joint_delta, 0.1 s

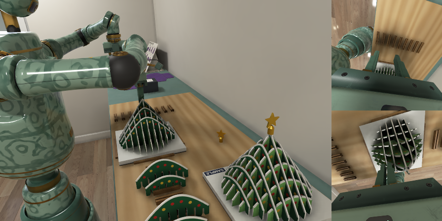R joints 94 13 -84 95 -132 118 42, 441 -6 180, 0 0 -100, 0 -100 0, 5. L joints 112 64 -85 123 151 -127 16, 380 280 277, 0 0 -100, 100 0 0, 40. Torso joints 345. Base. Camera 347 -852 472, 20 90 -38, 97 -25 -8

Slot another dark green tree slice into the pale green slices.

R522504512499511523485503 L498500500500498501499500 B500500500
